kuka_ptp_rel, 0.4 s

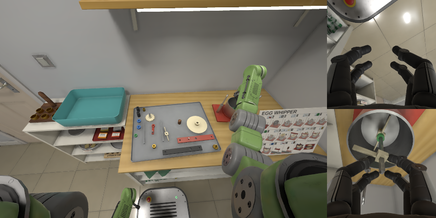R joints 31 45 29 32 22 -108 -19, 624 -590 1015, 14 -33 -93, 93 36 1, 23, tips 18 -19 147, 18 19 147, -18 13 145, -18 -13 145. L joints -2 -18 -12 72 146 58 147, 130 255 509, -9 24 -97, -83 51 21, 40, tips 18 28 147, 18 -28 147, -18 -28 147, -18 28 147. Torso joints 741. Base. Camera 109 -7 1583, 64 -4 -77, -7 -100 0

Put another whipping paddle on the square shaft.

R: PTP_REL {A1 0.06, A2 -1.25, A3 -4.14, A4 -0.18, A5 -3.55, A6 7.48, A7 -2.33}
R: GRIP(7.7)
L: PTP_REL {A1 0.05, A2 -0.01, A3 -0.01, A4 0.00, A5 0.01, A6 -0.06, A7 -0.01}
L: GRIP(39.6)
